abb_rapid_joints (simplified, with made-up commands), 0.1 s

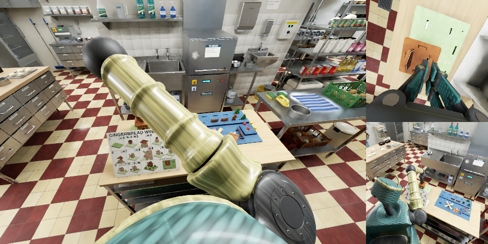R joints 114 -11 -24 73 35 -50 92, 909 -286 1038, 0 0 -100, -89 46 0, 6. Torso joints 829. Base. Head -40 43. Camera 114 -53 1683, 56 -47 -68, -64 -77 0
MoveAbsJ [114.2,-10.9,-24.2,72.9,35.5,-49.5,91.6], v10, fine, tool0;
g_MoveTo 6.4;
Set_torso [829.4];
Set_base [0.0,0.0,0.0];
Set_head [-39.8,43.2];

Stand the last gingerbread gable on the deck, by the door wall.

MoveAbsJ [113.9,-11.1,-24.4,72.9,35.2,-49.1,91.5], v20, fine, tool0;
g_MoveTo 0.0;
